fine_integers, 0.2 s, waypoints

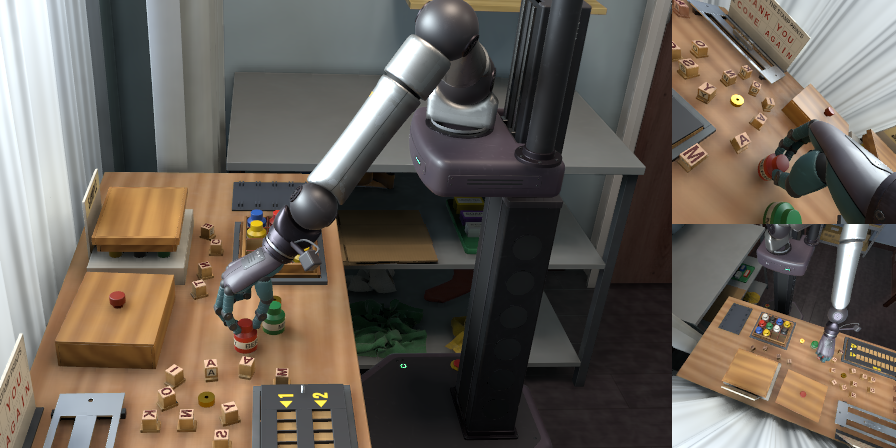R 490 412 852, 0 0 -100, 98 18 0, 18, tips 15 31 124, 24 63 125, 6 64 125, -9 40 60, -21 40 54. Base. Camera 465 1538 1693, -9 -86 -50, -100 8 5
48969,41157,85195,20133,24106,15,1764,1513,3076,12431,2434,6327,12511,636,6353,12533,-947,3996,6019,-2109,3959,5418,0,0,0

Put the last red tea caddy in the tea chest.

48982,40533,87587,20029,24195,-9,293,1642,4746,11928,2284,5511,12249,604,5495,12220,-947,4096,5719,-2109,4059,5218,-5,3,0
